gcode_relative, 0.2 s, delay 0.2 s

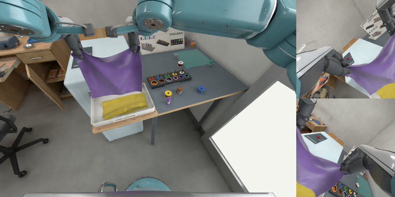R 547 54 321, 28 14 -95, 92 24 31, 0, tips 14 40 125, 21 49 125, 4 48 126. L 492 224 331, 28 9 -95, -90 -30 -30, 0, tips 13 -38 125, 20 -50 125, 5 -48 126. Base. Head 0 50. Camera 145 0 517, 64 0 -77, 0 -100 0

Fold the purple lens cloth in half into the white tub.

T1 G91 G1 X-0.8 Y0.7 Z2.1 A-0.7 B-0.1 C0.2 S0.0
T2 G91 G1 X-0.6 Y1.0 Z-0.6
